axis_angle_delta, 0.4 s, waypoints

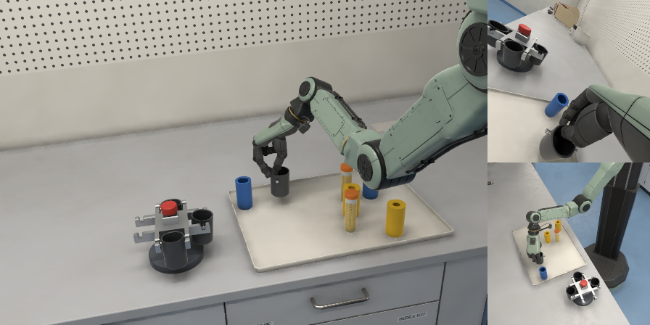R 702 -266 1010, 0 0 -100, 92 39 1, 0, tips 20 48 148, 31 62 150, 8 63 149, -13 50 70. Base. Camera -63 707 1686, 59 -66 -46, -77 -63 -7

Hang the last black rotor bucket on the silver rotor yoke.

position: 1.9 6.2 7.4; rotation: 0.06 0.77 0.63 0.3; thumb: 0.3 2.1 -0.8; index: -0.4 -1.0 -0.5; middle: -0.1 -1.0 -0.5; ring: 0.0 0.2 -0.2
base: 0.1 0.0 0.0
